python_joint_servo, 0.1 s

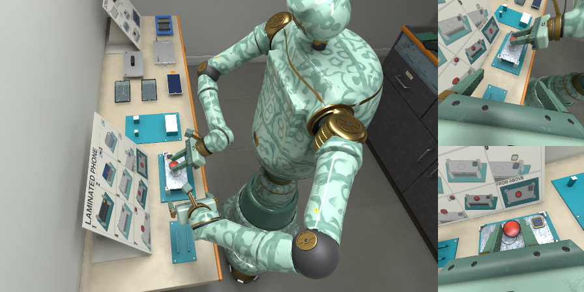R joints 55 13 -101 101 32 -108 -44, 442 -5 85, 80 -1 -60, -1 -100 0, 37. L joints 98 62 -130 108 -45 30 -92, 408 199 161, 12 -73 -67, -99 -16 -1, 110. Torso joints 450. Base. Camera 456 679 1035, -16 -61 -78, -98 17 7
right.servo_j([0.967, 0.232, -1.767, 1.770, 0.555, -1.882, -0.775])
right.gripper.move(0.037)
left.servo_j([1.705, 1.087, -2.263, 1.890, -0.783, 0.530, -1.600])
left.gripper.move(0.110)
torso.move(0.450)
base.move(0.000, 0.000, 0.000)

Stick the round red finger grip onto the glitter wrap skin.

right.servo_j([0.957, 0.206, -1.764, 1.759, 0.553, -1.887, -0.774])
right.gripper.move(0.031)
